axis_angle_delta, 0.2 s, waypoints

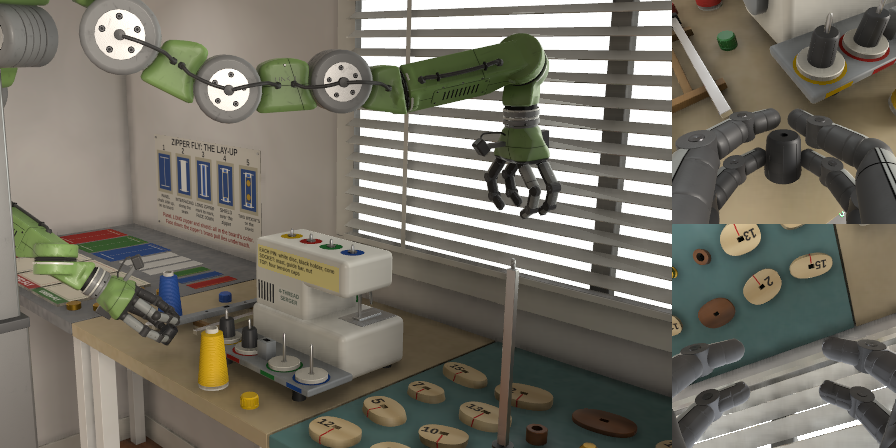R 641 -528 333, 10 0 -99, 34 94 4, 54, tips 18 -35 135, 18 35 134, -18 34 134, -18 -35 135. L 279 37 62, 70 -40 -59, -52 -86 -3, 5, tips 18 10 145, 18 -11 145, -18 -21 147, -18 20 147. Base. Camera -504 -1278 606, 67 71 -22, 73 -69 1

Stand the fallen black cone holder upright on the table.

right position: 0.0 0.0 0.0; index: 0.0 0.0 0.1; middle: 0.0 0.0 0.0; ring: 0.0 0.0 0.0
left position: 0.3 0.1 0.1; rotation: -0.59 -0.80 0.04 11.7; gripper: 0.0; thumb: 0.0 -0.8 -0.4; index: 0.0 1.2 -0.6; middle: 0.0 2.1 -0.8; ring: 0.0 -2.1 -0.8
base: 0.0 0.0 0.0
